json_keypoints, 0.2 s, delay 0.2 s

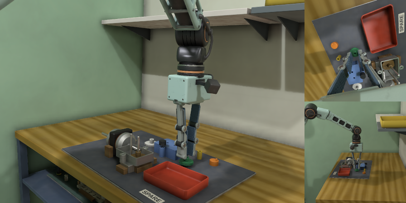R 598 80 51, 0 -1 -100, -100 1 0, 20. Base. Camera 95 -313 288, 68 71 -19, 72 -69 3
{"arm": {"points": [598.6, 81.1, 171.0, 618.7, 80.0, 50.9, 578.2, 80.6, 51.0]}, "base": [0.0, 0.0, 0.000]}

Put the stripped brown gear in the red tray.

{"arm": {"points": [558.5, 109.2, 222.1, 578.5, 108.2, 102.0, 538.0, 108.9, 102.1]}}
